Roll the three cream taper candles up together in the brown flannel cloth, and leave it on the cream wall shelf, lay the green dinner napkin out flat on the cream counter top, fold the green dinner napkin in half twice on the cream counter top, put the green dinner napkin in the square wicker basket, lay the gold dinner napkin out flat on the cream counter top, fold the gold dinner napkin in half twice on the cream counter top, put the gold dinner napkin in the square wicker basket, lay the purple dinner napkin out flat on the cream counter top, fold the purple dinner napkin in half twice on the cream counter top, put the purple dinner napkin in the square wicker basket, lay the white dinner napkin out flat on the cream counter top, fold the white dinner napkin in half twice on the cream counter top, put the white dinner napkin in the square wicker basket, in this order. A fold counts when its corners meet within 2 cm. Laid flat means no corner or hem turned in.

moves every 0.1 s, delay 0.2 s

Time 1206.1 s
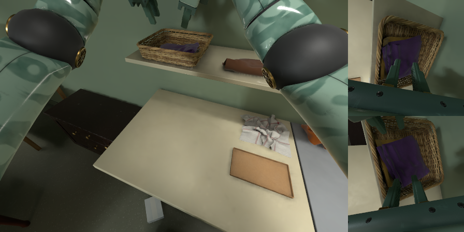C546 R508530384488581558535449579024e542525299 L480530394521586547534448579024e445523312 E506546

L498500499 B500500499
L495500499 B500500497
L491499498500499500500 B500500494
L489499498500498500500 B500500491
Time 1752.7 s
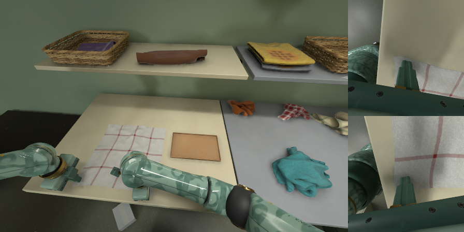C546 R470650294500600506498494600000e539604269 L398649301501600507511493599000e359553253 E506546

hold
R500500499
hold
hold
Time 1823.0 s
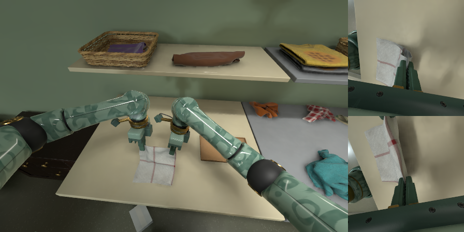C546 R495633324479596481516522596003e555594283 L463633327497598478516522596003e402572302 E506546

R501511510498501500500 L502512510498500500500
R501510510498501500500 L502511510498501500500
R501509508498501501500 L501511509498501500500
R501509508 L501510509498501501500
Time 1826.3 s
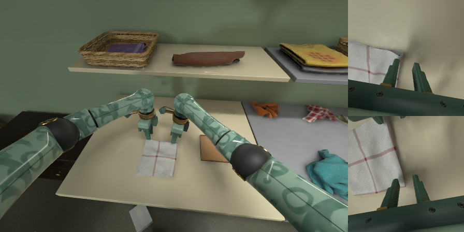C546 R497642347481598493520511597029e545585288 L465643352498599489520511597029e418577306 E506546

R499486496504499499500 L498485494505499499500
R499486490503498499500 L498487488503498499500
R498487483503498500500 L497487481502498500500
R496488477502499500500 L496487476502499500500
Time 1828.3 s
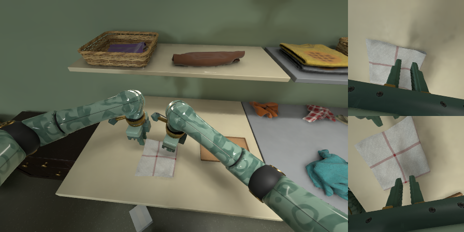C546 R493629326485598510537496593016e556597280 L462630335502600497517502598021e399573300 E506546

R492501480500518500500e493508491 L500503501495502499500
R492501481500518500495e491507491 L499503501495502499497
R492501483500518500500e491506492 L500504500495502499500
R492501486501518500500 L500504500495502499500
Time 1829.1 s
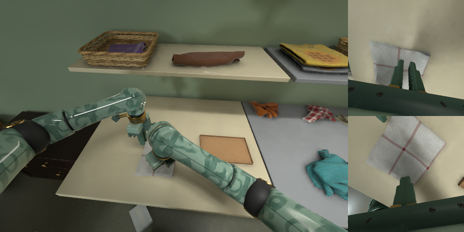C546 R486631312493598519579494561000e550603273 L462634336503598482523517596012e403574302 E506546

R483504492503518502500 L500504500496502500500
R482504493502517503500 L500504500496502500500
R488502496501511502500e494496504 L500503500
R496501498e507488517 L500501499500500500504
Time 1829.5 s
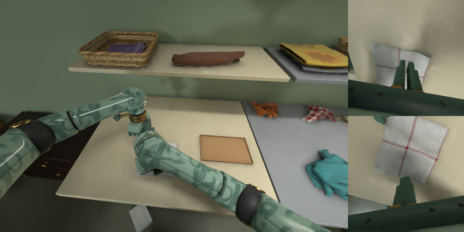C546 R479633308496597524593494537000e543605270 L462636336504597475526523594006e406575302 E506546

Re513483524 L500499499500500500504
R500500499e512481524 L500499500500500500490
R493502497501506501500e502484518 L500501500
R485504496502513502500e488492506 L500503499499500499500
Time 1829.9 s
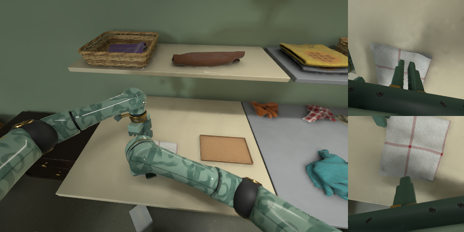C546 R476634308497597526596495527000e544601275 L461637336504596473527525593010e407575303 E506546

R481506495502516502500e480499496 L500505499498501499500
R481506495502517502500 L500505500
R483507496502515503500 L501506500
R484507498502513503500 L501506499
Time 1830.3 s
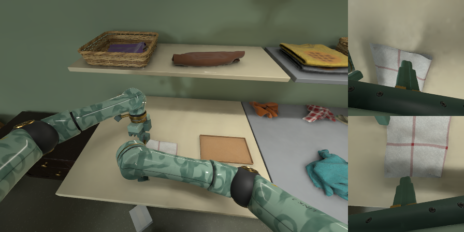C546 R471635306500596528599497511000e540597278 L462638336504596472528526592000e407576303 E506546

R486507500502510502500 L501506499
R488508501502506501500 L501506500
R490509503502503500500e491493503 L501506500
R491510506502501500500e494489508 L501505500
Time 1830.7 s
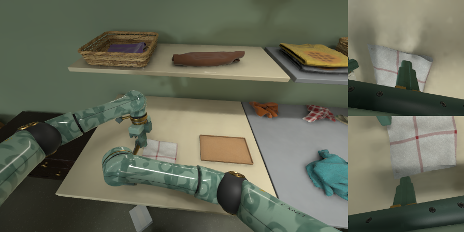C546 R464639306503595531600500491000e532597275 L462641336504596472528526592000e408578302 E506546

R493508506502500500500e496491507 L500503500
R496506504e498495503 L500502499
hold
hold
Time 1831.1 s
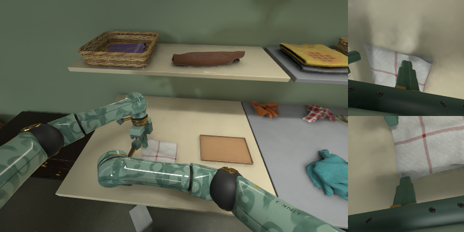C546 R460643308505594533599499488000e528593277 L462643336504596472528526592000e409579302 E506546

hold
R499503501 L500502500
R498506501e499496503 L500505500
R498507501 L499507500
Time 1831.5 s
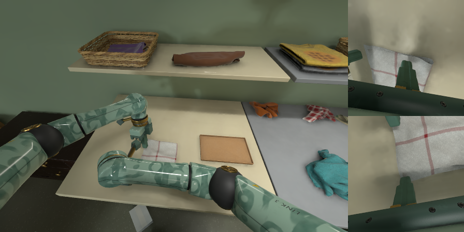C546 R460644308504594534599500488000e528593277 L462643336504596472528526592000e409579302 E506546

R499508502 L499508500
R499508501 L500508500
R500506500e501497503 L501507499
R500505499e501496503 L500505499
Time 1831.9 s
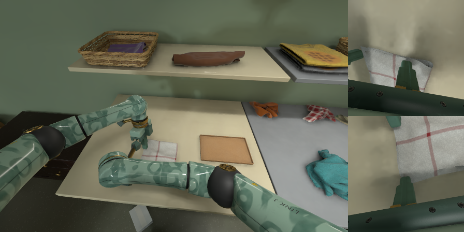C546 R459647309504594533599500488000e527592278 L462646336504596472528526592000e410580301 E506546

R501503500 L500503500
R500502499 L500501500
hold
hold
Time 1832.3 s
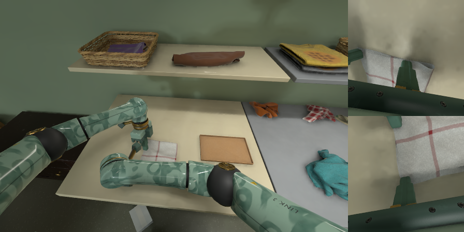C546 R459649310504594534599500488000e527591278 L462649336504596472528526592000e411582301 E506546

L500501500
L500502500
R500501500
R501501501
R501501502
R501501503
R501501504
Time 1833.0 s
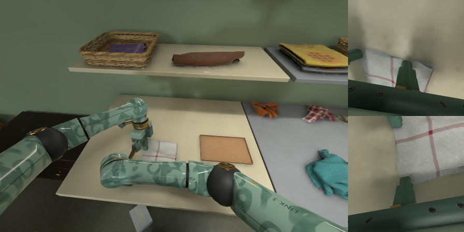C546 R459649310504594534599500488000e527591279 L462649336504596472528526592000e411582301 E506546

R501501505
R501501505
R501501504
R501501503
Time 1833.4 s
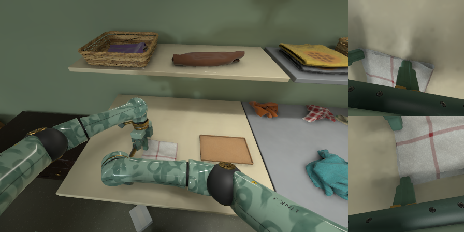C546 R459649311504594534599500488000e527591279 L462649336504596472528526592000e411582301 E506546

R500501503
hold
hold
R501501501
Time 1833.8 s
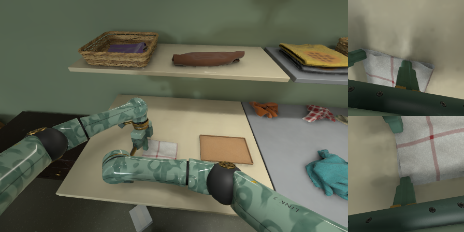C546 R459649312504594533599500488000e527590279 L462649336504596472528526592000e411582301 E506546

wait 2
R501502501497500500500
R501502500494500501500
R501502501492500501500
R501503501490500501500
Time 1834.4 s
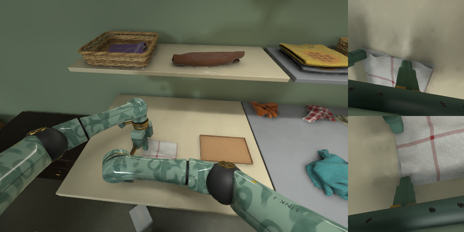C546 R459649313504595532599500488000e527590279 L462649336504596472528526592000e411582301 E506546

R501503501489500501500
R501503501489500501500
R501503501490499501500e496494504
R501502500492499500500
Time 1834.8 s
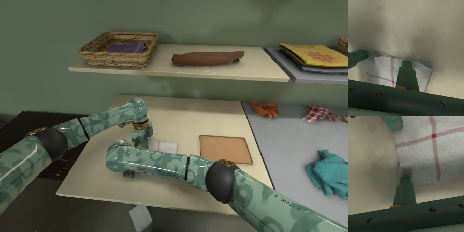C546 R459649313502598519599500488000e526589280 L462649336504596472528526592000e411582301 E506546

R501502500495500500500
hold
L500502502
L500502503
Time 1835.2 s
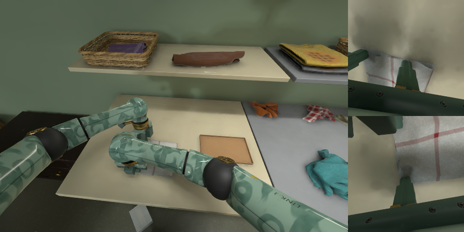C546 R459649313501600507599500489000e525587281 L462649336504596472528526592000e411582301 E506546

L500502503
L500502503
L500501503
L500501503
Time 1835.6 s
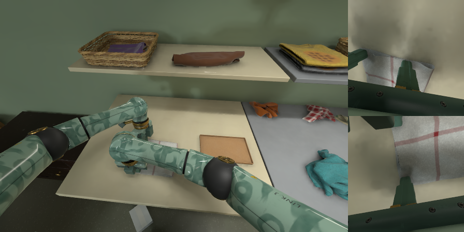C546 R459649313501600507599500489000e525587281 L462649337504596472528526592000e412582302 E506546

L500502503
hold
L500501501
hold
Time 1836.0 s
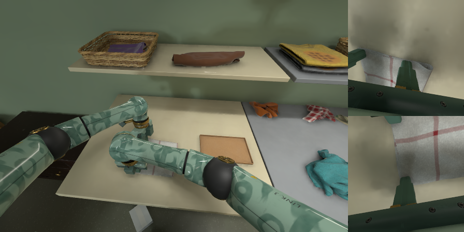C546 R459649313501600507599500489000e525587281 L462649338504596472528526592000e412581302 E506546

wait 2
L500501501
L500501502
L500501503
L500501503
L501501503
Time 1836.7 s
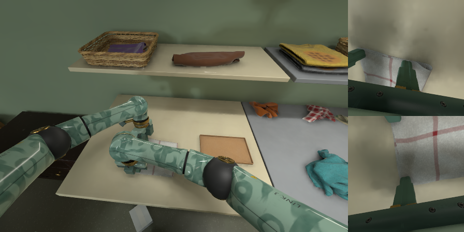C546 R459649313501600507599500489000e525587281 L462649339504596472528526592000e413581302 E506546

hold
hold
hold
hold
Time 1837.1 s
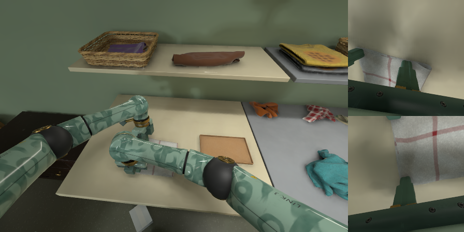C546 R459649313501600507599500489000e525587281 L462649340504596471528526592000e414581303 E506546

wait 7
L499499501
L499496500
L500493499
L500491499
R501500500 L500491498
R501498500501500500500 L499493497
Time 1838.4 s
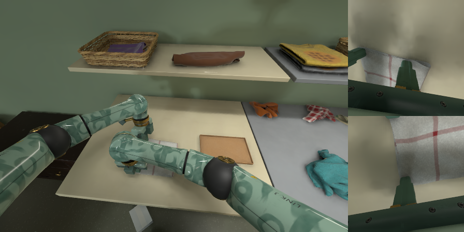C546 R459649313501600507599500489000e525587281 L462647339504596472528526592000e413580302 E506546

R501495500 L498494495
R501491499502500500500 L498495494
R502488496503500499500 L499495494
R504487494503500499500e508498505 L499496494
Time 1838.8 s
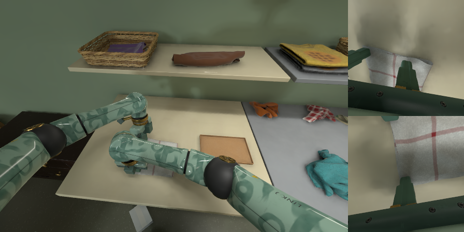C546 R459648313501600508599500488000e525587281 L462644338504596472528526592000e411579302 E506546

R505488493503500500500 L499497495
R506490494503500500500 L499498497
R504494496
hold
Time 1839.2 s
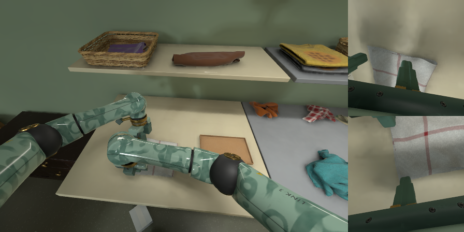C546 R461643310501599513599500489000e529587283 L461643336504596472528526592000e408579302 E506546

L500500499
hold
R500500499500500500510 L500500499500500500510
R500499500500500500509 L501499500500504500509
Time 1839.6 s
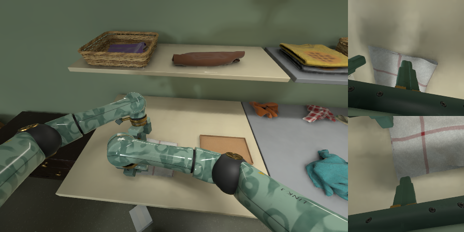C546 R462642310501599514599500489000e530587283 L461642336504596472528526592000e408578302 E506546

R501499501501500500516 L501499500501508499506
R502499501 L503499500501510498500
R504500501501500500509 L504499500501512497508
R505499502502500500500 L505499500501514497500
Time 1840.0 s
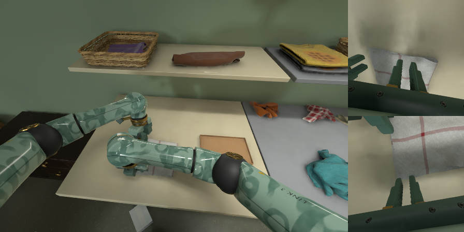C546 R462642310501599515599500489016e530587283 L461642336503596472536525590016e408578302 E506546

R506499503502500500508 L506499500501515497508
R507499504 L507499500500516497500
R508499504501500499508 L508499500500516496508
R509499504502500499500 L509498500501517496500
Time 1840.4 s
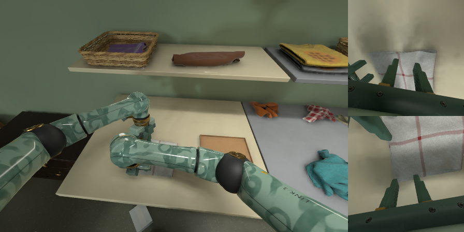C546 R464642311502599517599500489032e533587284 L464642336502596472555522581032e410579302 E506546

R509499504502500500508 L509498500502518496508
R509499504502500500500 L510498500501518496500
R509499504502500500508 L509499500501518496508
R509499505502500500500 L509499500501519496500
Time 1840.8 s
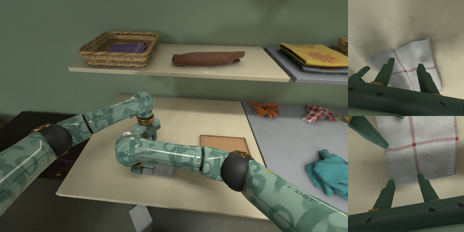C546 R468641313502598519599500489048e536588285 L468641336500596473575517563048e414580303 E506546

R509499505502500499508 L510498500501519496508
R509499504502500499500 L510498501501518496500
R509499504502500500508 L509498501502518496508
R508498504502500500500 L508499500501517496500
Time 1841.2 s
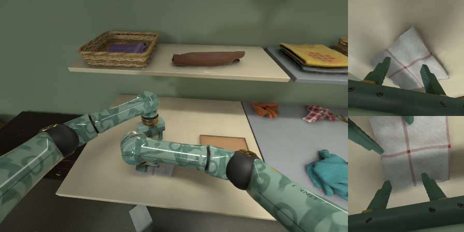C546 R472641315503597522599500489064e540588286 L472641336499597474591512540064e418581303 E506546

R508498504502500500508 L508499500501516496509
R507499503 L508499500501516497500
R506499503501500500508 L507498500501515497508
R505499503 L505498500501514497500
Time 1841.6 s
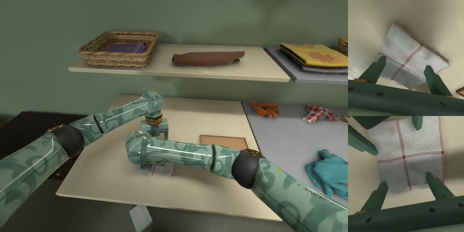C546 R475640317503597525599500489080e543588286 L475641337498597476599506515081e421582304 E506546

R504499502502500499508 L504499500501513497507
R503500501 L503500500501511497500
R502501500501500500500 L502501500500508498500
R501504500 L501505499500504499500
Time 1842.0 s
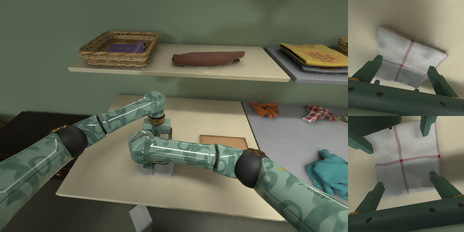C546 R477640318503596527599500489096e545588287 L477640337498597477600501494096e423583304 E506546

R500509500 L500509499
R500514500 L500513499
R500515499 L500515500
R500513499 L500513500
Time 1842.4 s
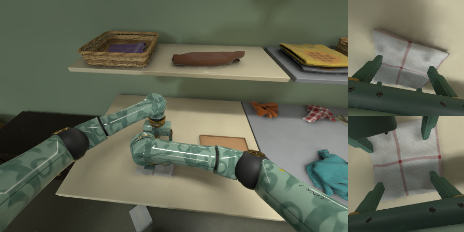C546 R478643318503596527599500489096e546589286 L478643337498597477599500489096e424584303 E506546

R500509499 L500508500
R500506499 L500506500
R500504500 L500505499
R500503500 L500503499
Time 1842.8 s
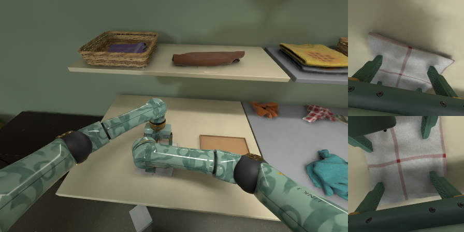C546 R478648318503596527599500489096e545591284 L478648337498597477599500489096e426586302 E506546

R500503499 L500502500
hold
hold
hold
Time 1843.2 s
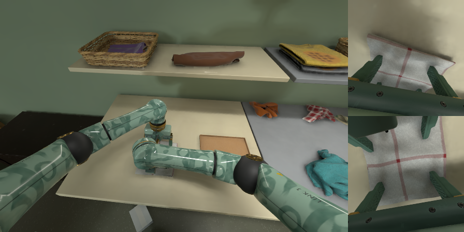C546 R478649318503596528599500489096e545591284 L478649337497597478599500489096e426587302 E506546

R500502500
R500502500500497500500 L500502499500497499500
R501502500500494500500 L499501499500493499500
R502502500500491500500 L498501498500491499500
R504502500500489500500 L498502498499490499500
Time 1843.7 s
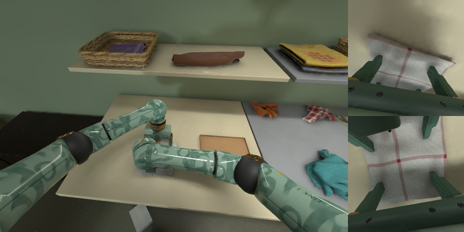C546 R478649318502596528600500492096e545591284 L478649337498598478600500492096e426587302 E506546

R505502500499488500500 L497502498499488500500
R506502500499487500500 L496502498500487500500
R507502501500487500500 L496501497500486499500
R507502501500486500500 L495501497499486499500
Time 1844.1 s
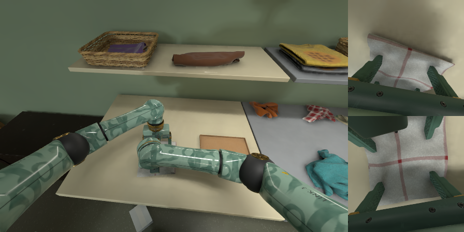C546 R479649318498596527600500508096e549591285 L477649337501598478600501508096e424587301 E506546

R508502501500485500500 L495502497499485499500
R508502501500485500500 L496502497500485499500
R509502501500485500500 L496502497500484499500
R509502501500484500500 L496502497500484499500e490506493
